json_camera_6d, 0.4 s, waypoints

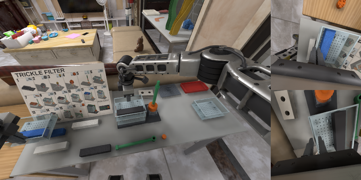R -39 42 551, -1 68 73, 19 72 -67, 17. L -455 201 402, 0 68 74, -17 -73 67, 3. Base. Camera 1313, 0 -68 -74
{"right": {"position": [-0.039, 0.042, 0.551], "rotation": [0.982, -0.134, 0.130, 0.187, 0.723, -0.665], "gripper": 0.017}, "left": {"position": [-0.455, 0.201, 0.402], "rotation": [-0.985, 0.131, -0.114, -0.174, -0.726, 0.666], "gripper": 0.003}, "base": [0.000, 0.000, 0.000]}

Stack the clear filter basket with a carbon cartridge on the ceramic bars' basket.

{"right": {"position": [-0.039, 0.036, 0.545], "rotation": [0.982, -0.131, 0.133, 0.187, 0.722, -0.667], "gripper": 0.016}, "left": {"position": [-0.455, 0.200, 0.402], "rotation": [-0.985, 0.131, -0.114, -0.174, -0.727, 0.665], "gripper": 0.000}, "base": [0.000, 0.000, 0.000]}
